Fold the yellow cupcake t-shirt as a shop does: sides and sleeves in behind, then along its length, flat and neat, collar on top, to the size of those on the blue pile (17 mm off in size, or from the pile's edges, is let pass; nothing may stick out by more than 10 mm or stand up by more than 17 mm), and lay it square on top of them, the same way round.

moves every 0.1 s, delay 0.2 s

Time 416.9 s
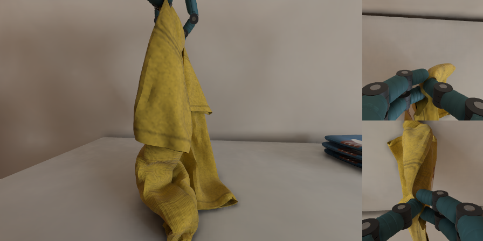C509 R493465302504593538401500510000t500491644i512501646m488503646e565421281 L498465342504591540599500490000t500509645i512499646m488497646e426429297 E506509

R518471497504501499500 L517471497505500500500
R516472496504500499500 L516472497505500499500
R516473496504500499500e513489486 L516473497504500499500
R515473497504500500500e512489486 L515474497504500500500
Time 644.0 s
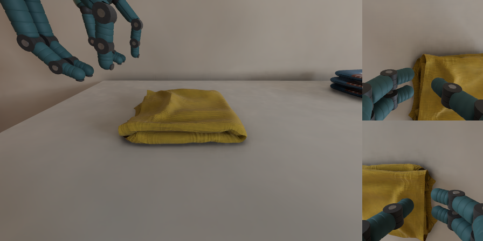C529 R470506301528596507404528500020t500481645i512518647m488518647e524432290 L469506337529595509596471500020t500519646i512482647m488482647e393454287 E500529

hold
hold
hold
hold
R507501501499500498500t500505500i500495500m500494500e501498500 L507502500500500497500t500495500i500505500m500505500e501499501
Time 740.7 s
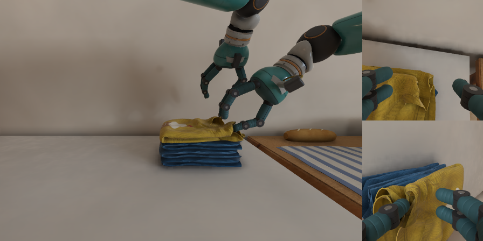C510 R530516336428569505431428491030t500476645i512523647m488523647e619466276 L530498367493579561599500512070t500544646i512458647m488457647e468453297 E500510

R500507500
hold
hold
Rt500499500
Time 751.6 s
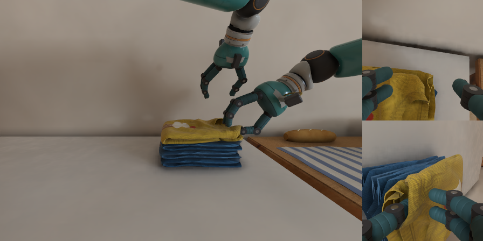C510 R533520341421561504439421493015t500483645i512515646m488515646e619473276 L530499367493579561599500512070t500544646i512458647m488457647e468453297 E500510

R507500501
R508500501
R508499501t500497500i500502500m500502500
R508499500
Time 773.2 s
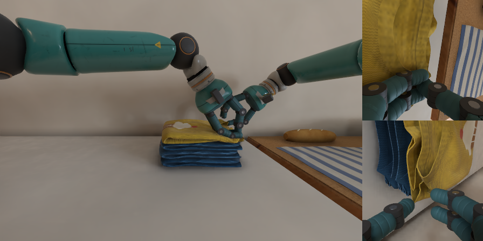C510 R541520375422563504437423492019t500482645i512517646m488517646e587480298 L535524341560579513579439508000t500502643i512498645m488498645e433484303 E500510

R511498499501501497500
R510497499501501498500e512493496
R509496498501501498500
R509494498501501497500
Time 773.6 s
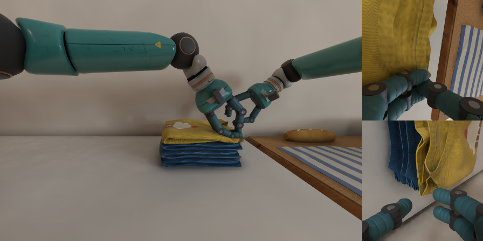C510 R546519375425566505434425492024t500479645i512520646m488520646e589478297 L535524341560579513579439508000t500502643i512498645m488498645e433484303 E500510

R509494497500500497500
R509493497500500498500
R508492496501500498500
R507492495501500498500
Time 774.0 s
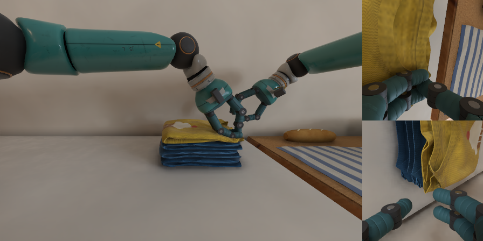C510 R549517374427568507431428491024t500479645i512520646m488520646e594475295 L535524341560579513579439508000t500502643i512498645m488498645e433483303 E500510

R507492496500501498500
R506492496500501498500
R505493495501500498500
R505493495501500498500
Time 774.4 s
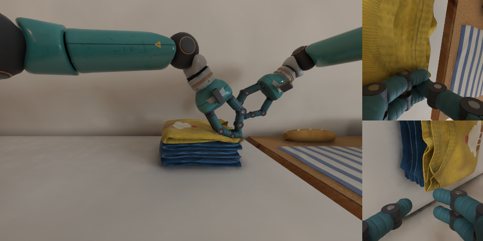C510 R553513372430570508429430491024t500479645i512520646m488520646e599472293 L535524341560579513579439508000t500502643i512498645m488498645e433483303 E500510

R505493496
R504493497500500499500
R503495497500500498500
R502497498
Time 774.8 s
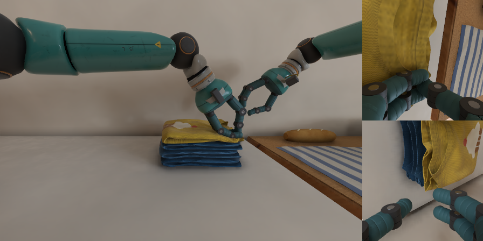C510 R555510370431572509427432491024t500479645i512520646m488520646e603470290 L535524341560579513579439508000t500502643i512498645m488498645e433484303 E500510

hold
hold
L500498500
L500495500
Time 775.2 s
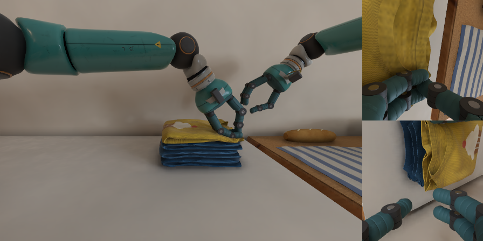C510 R556509369433573509426433491024t500479645i512520646m488520646e604469289 L535524341560579513579439508000t500502643i512498645m488498645e433483303 E500510

R500500500 L500493501
L500490501
L500488501
L500489502
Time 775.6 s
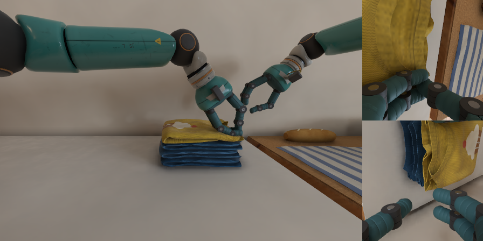C510 R556509369433573509426433491024t500479645i512520646m488520646e604469289 L535522341560579513579439508000t500502643i512498645m488498645e433482303 E500510

L500490503500499500500
L500491505499498500500
L500492508499497499500
L500492510499496499500
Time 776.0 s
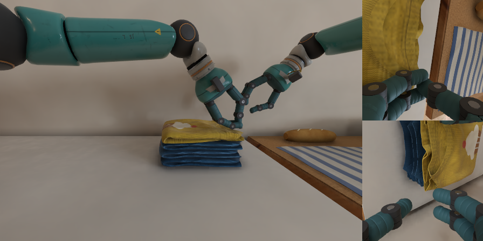C510 R556508369433573509426433491024t500479645i512520646m488520646e604469289 L535518342560579513579439508000t500502643i512498645m488498645e433480303 E500510

L499492513500496500500t500493497i500505498m500504498
L499492515500497500500t500500499i500499500m500499500
L499493517499497500500t500502500i500498500m500498500
L498494518499496500500i500499500m500499500
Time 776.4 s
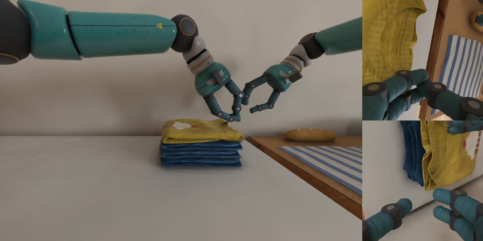C510 R556509369433573509426433491024t500479645i512520646m488520646e604469289 L535514346560579515578438513000t500502644i512498645m488497645e435478303 E500510

L498495519500496500500
L499496519500496500500
L499498518499496500500
L499499516499496500500
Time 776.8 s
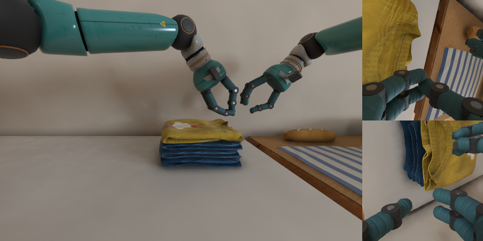C510 R556509369433573509426433491024t500479645i512520646m488520646e604469289 L534511354559579518577438518000t500504644i512496646m488496645e438476304 E500510

L499500515499496500500
L499500515500496500500
L499500515500495499500
L499500514500495499500
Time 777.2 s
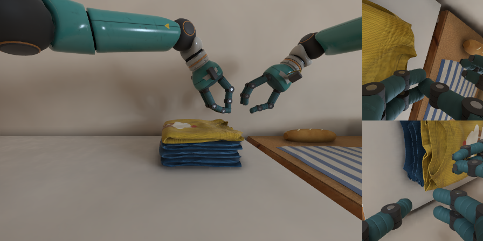C510 R556509369433573509426433491024t500479645i512520646m488520646e604469289 L534511361558579520576439523000t500504644i512496646m488496645e442475304 E500510

L499500513499496500500
L500500512499497500500
L500500511500497500500
L499500511500496500500
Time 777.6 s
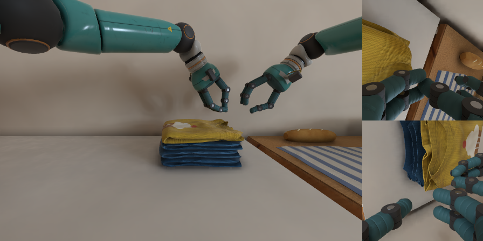C510 R556509369433573509426433491024t500479645i512520646m488520646e604469289 L533511368557579523573438529000t500504644i512496646m488496645e446474304 E500510

L499500510500497500500
L500501508500498500500
L500500505500498500500
hold
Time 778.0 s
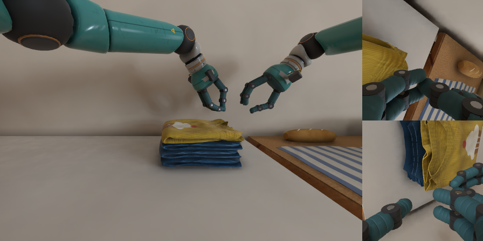C510 R556509369433573509426433491024t500479645i512520646m488520646e604469289 L533511373556579525572439532000t500504644i512496646m488496645e450473303 E500510

L500500500
hold
L500501500
L499505501
L499510502i500501500
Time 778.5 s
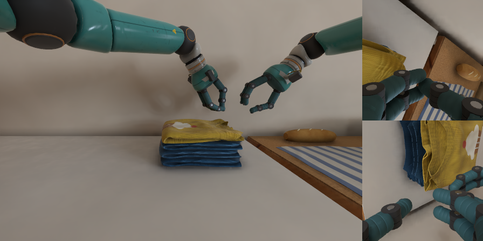C510 R556509369433573509426433491024t500479645i512520646m488520646e604469289 L533511374556579526571438534000t500504644i512496646m488496645e451473303 E500510

L499514503
L499516502
L499517501
L500517501
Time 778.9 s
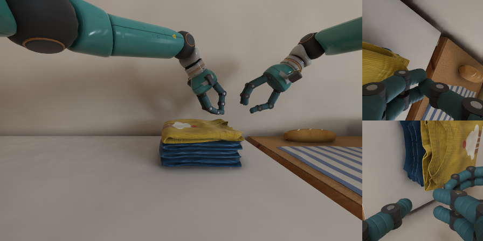C510 R556509369433573509426433491024t500479645i512520646m488520646e604469289 L533515375556579526571439534000t500504644i512496646m488496645e452476303 E500510

L500515500
L500512500t500494498i500505498m500505499
L500506500t500488494i500509495m500509496
Lt500486493i500511495m500511495
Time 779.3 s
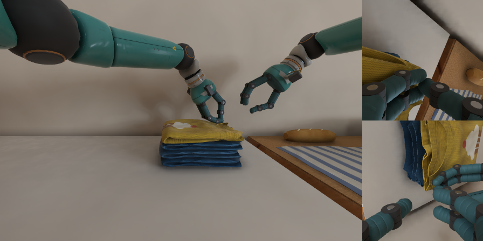C510 R556509369433573509426433491024t500479645i512520646m488520646e604469289 L533522375556579526571439534000t500504644i512496646m488496645e452479303 E500510

Li500511495
hold
L500501500
L500503500
L500504500
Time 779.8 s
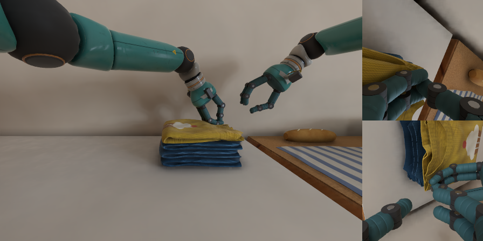C510 R556509369433573509426433491024t500479645i512520646m488520646e604469289 L533523375556579526571439534000t500501643i512498645m488497645e452479303 E500510

L500504500
L500504500
L500505500
L500505500
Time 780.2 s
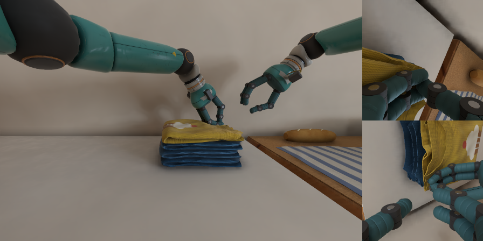C510 R556509369433573509426433491024t500479645i512520646m488520646e604469289 L532524375556579526571438534000t500501643i512498645m488498645e452480303 E500510

L500505500
L501505500
L501506501
hold
hold
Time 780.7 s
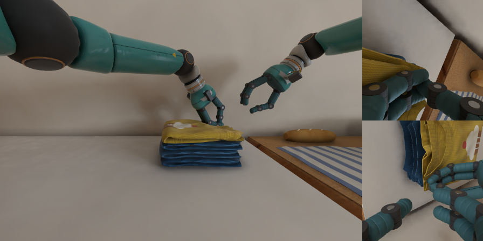C510 R556509369433573509426433491024t500479645i512520646m488520646e604469290 L532525375556579526571438534000t500502643i512499645m488498645e452480303 E500510

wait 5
L500498500
L501494500
L501491500
L501488500
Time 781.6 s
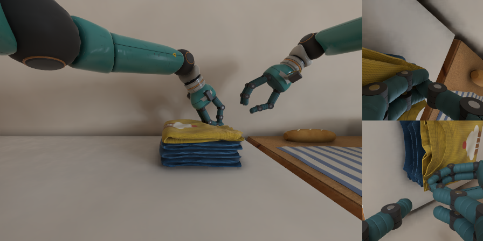C510 R556509369433573509426433491024t500479645i512520646m488520646e604469290 L532524375555579526572439534000t500502643i512499645m488498645e452480303 E500510

L501488499
L502492498500501500500
L505497494
L509500489
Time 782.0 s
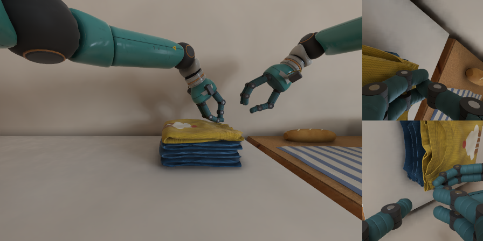C510 R556508369433573509426433491024t500479645i512520646m488520646e604469289 L533520375556579526571439534000t500502643i512498645m488498645e452478303 E500510

L510501487t500490495i500508496m500507496
L509502489t500497498i500502498m500502499
L505505493t500502501i500498501m500498501
L502508496i500499500
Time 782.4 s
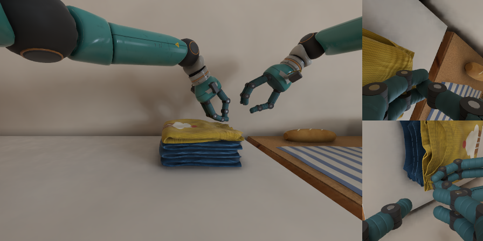C510 R556508369433573509426433491024t500479645i512520646m488520646e604469289 L536519371556579526572439533000t500502643i512498645m488498645e451478303 E500510

L501510498t500501500i500499500
L501511499
Lt500498499i500502499m500502499
L500502500t500492496i500507497m500507497
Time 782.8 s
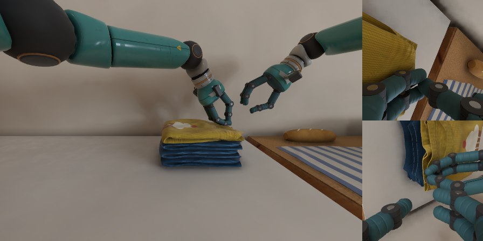C510 R556509369433573509426433491024t500479645i512520646m488520646e604469289 L538522368556579526572439533000t500503644i512496646m488496646e450479303 E500510

Lt500487493i500511495m500511495
Lt500487493m500510495
Li500511495m500510495
L500502500t500488494i500510495
L500503500
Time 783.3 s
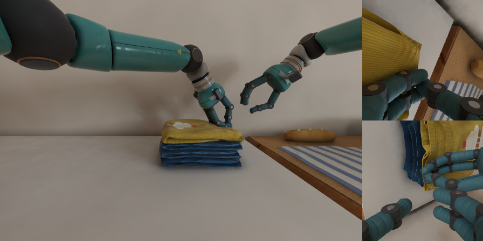C510 R556509369433573509426433491024t500479645i512520646m488520646e604469289 L538524368556579526572439533000t500501643i512498645m488498645e450480303 E500510

L500504501
L500504501
L500504500
L500504500
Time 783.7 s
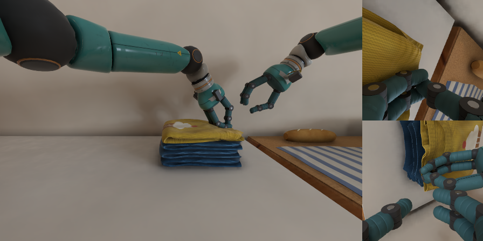C510 R556509369433573509426433491024t500479645i512520646m488520646e604469289 L538525368556579526572439533000t500501643i512498645m488498645e450481303 E500510

L500505500
hold
L500505501
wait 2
R501499499t500497500i500503500m500503500 L499495500
R503498496 L497484500t500493496i500505497m500505497
R504497494501500499500 L496475500500499499500t500508500i500493500m500493500
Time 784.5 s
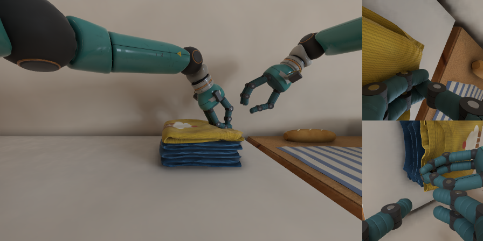C510 R556509369433573509426433491024t500479645i512520646m488520646e604469290 L538525368556579526572439533000t500501643i512499645m488498645e450481303 E500510

R504497492 L495471498501499500500t500524502i500482501m500482501
R504497492500501498500 L492470497503501505500t500530503i500469502m500469502
R504497492 L490471497505502511500t500535502i500465501m500465501
R504496491500500499500 L488472496506503513500t500532500i500467500m500467500
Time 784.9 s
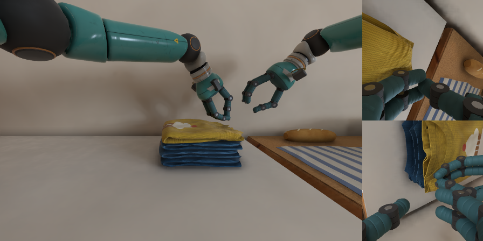C510 R558507366434574510425434490029t500476645i512523646m488523646e609467286 L535514368555579527572439533009t500514644i512488646m488488646e447473304 E500510

R506496490501500498500 L486472494506503514500t500525499i500476499m500476499
R506496490501500498500 L483473494506503515500t500514500i500485500
R505496490501500498500 L481473494506503516500t500506500
R505496490 L481474493506503516500
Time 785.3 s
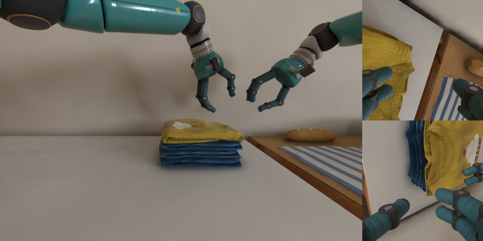C510 R559506363436576511423436490030t500476645i512523646m488523646e612466283 L530503366542585531583450526077t500548646i512454647m488454647e447465303 E500510

R505495490500500498500 L482473493507503515500t500502500i500498500m500498500
R505495490500501498500 L483475495507503515500t500510500i500490500m500490500
R505495491 L485476495506504514500t500518500i500483500m500485501
R505496491501500499500 L488477496506505513500t500515501i500486501m500485501
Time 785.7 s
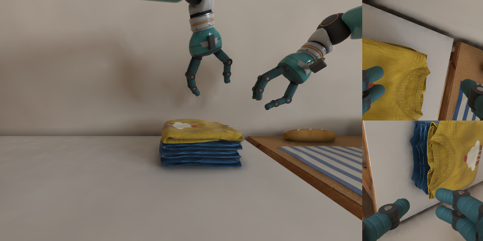C510 R562504359438577512422439490030t500476645i512523646m488523646e616464279 L522492364523589539593468518090t500554646i512447647m488447646e446453302 E500510

R505497492501500498500 L489477497506505512500i500488499m500488500
R504497492 L490479497506505511500t500506499m500493499
R504497493500500499500 L491482498505505509500t500504499i500496499
R503497494500500499500 L493485498504505508500m500498500
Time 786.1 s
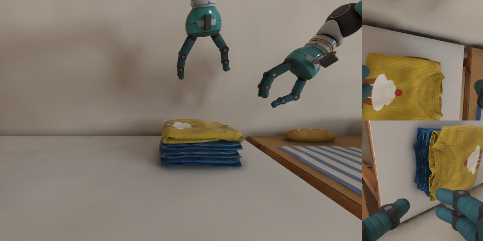C510 R564502355440579513420441490030t500476645i512523646m488523646e620462275 L515481362508588547599486509124t500571646i512430647m488430647e447445300 E500510

R503498495500500499500 L494487499504504507500
R502498497500500499500 L497493499
L499498500501501501500
L500500500
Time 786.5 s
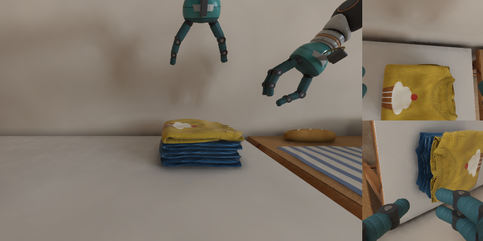C510 R566501352441580514419442490030t500476645i512523646m488523646e622461272 L512474361501585552600499501126t500575645i512426646m488426647e446440298 E500510

hold
hold
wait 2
R499500499
hold
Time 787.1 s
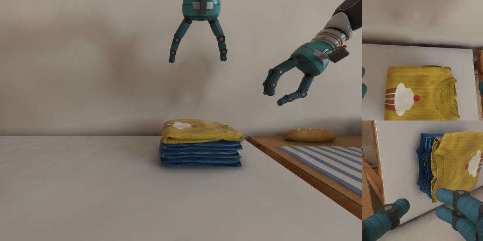C510 R566501352442580514419442490030t500476645i512523646m488523646e622461272 L512473361500585553600499500126t500575645i512426646m488426647e446439298 E500510

hold
hold
R498500497 L501502502500499499500t500491500i500509500m500509500
R495500493e503495496 L502504505500499498500t500488500i500513500m500512500
R493500491500500501500 L502506506500499497500t500488500i500512500m500511500
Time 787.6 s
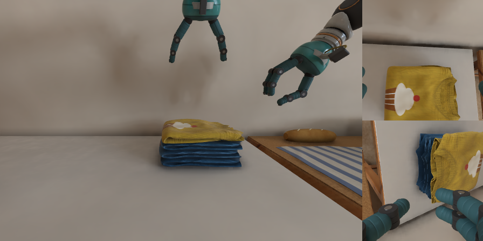C510 R565501352442580514419442490030t500476645i512523646m488523646e622461272 L512473361500585553600499500126t500575645i512426646m488426647e446439298 E500510

R492500491 L502506505500499496500t500491500i500511500m500510499
R491500490499500501500 L502506506500499496500t500493500i500512500m500510500
R491500490499500501500 L502507507499499496500t500494500i500512500m500511500
R491500489499500501500 L503508507499499496500t500494500i500512500m500511500
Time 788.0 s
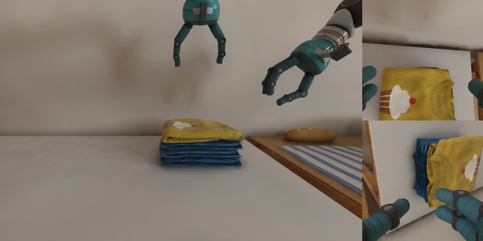C510 R563501348441579514419442490030t500476645i512523646m488523646e623459270 L513475363503585553600495502105t500561646i512440647m488440647e446441299 E500510

R490500489499500501500 L504508507500499496500t500494500i500512500m500511500
R489500489499500502500 L504509507500499495500t500493500i500512500m500511500
R488500488 L503509508500499495500t500492500i500512500m500511500
R487500488499499501500 L503509508500499495500t500491500i500505500m500511500
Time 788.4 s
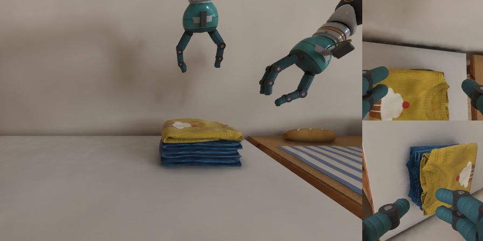C510 R558500343440579513420440491030t500476645i512523646m488523646e625459267 L514479367508585552599488504081t500553646i512457647m488454647e446445300 E500510

R487500489499499502500 L504510508500499495500t500491500i500505500m500505500
R487501490499500502500 L504511508500499494500t500491500m500505500
R486500490499500501500 L504511508500498494500t500490500
R485500491499500501500 L503511508500498494500t500497499i500504499m500505499
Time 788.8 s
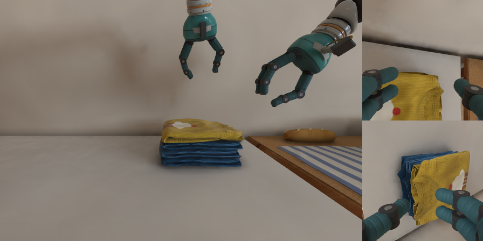C510 R553500338438578511422438491030t500476645i512523646m488523646e626459266 L516483370513584552598482505063t500544646i512464647m488464647e446448301 E500510

R484500492499500502500 L504512508500499494500t500498500i500501500m500501500
R484501493499500502500 L504512509500499494500t500496499i500503499m500503499
R484501494499499502500e496497504 L504512509499499494500t500490498i500506499m500506499
R483501495e496498506 L504512509500499494500t500495500i500505500m500505500
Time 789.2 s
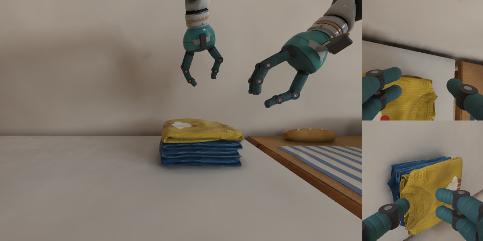C510 R546501334436576510423437492030t500476645i512523646m488523646e626459266 L517488373519583553596473507052t500537646i512468646m488468647e445452302 E500510

R481501495499499501500e496500506 L503513509500499494500t500496501m500504501
R480503495499500502500 L504514509500500494500t500497501i500503501m500504501
R479503495499500502500 L505513509500500493500t500496500i500504500m500505500
R479504496499499502500 L505513509500500493500t500495500i500504500m500506500
